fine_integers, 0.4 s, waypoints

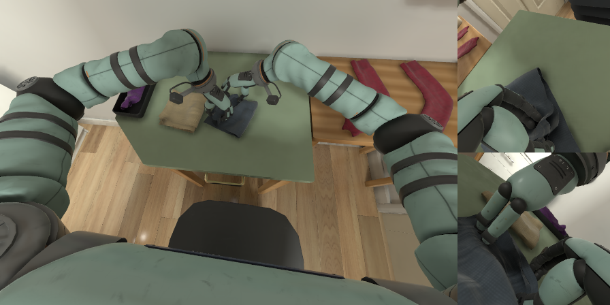R 551 55 779, 3 21 -98, 14 97 22, 26, tips 12 20 104, 17 59 105, 4 60 106. L 473 100 783, 1 27 -96, 8 96 27, 28, tips 13 -19 104, 17 -60 105, 3 -60 105. Base. Camera 208 10 1202, 33 8 -94, 13 -99 -4
55087,5453,77889,2240,31020,3383,2635,1190,2045,10409,1746,5916,10506,369,5963,10551,47287,10020,78317,1231,31066,4207,2832,1282,-1896,10403,1723,-5985,10530,309,-5990,10508,0,0,0

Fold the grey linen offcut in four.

55103,5481,77759,2218,30941,3602,2888,1389,1746,10516,1750,5909,10508,373,5949,10549,48031,12968,78324,1215,30869,5344,2856,1278,-1908,10403,1772,-5993,10570,320,-6049,10503,-7,5,-1
